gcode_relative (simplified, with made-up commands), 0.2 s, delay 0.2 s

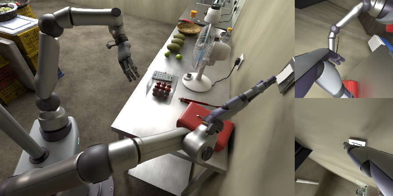R 742 -68 438, 3 82 58, 98 -15 16, 38, tips 61 114 82, 34 160 104, 6 177 102, -22 160 105. L 468 233 228, 51 -30 -80, 23 95 -22, 106, tips 16 13 136, 28 -115 137, 5 -115 138, -18 -116 134. Camera 406 -411 729, 15 67 -73, 99 -15 6

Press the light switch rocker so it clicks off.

T1 G91 G1 X-26.6 Y-21.1 Z-36.1 A-2.2 B-4.1 C5.2 S34.7
T1 M100 (middle) 0.0 -0.3 1.2
T2 G91 G1 X0.0 Y-0.1 Z0.0 A0.0 B0.0 C0.0 S105.2
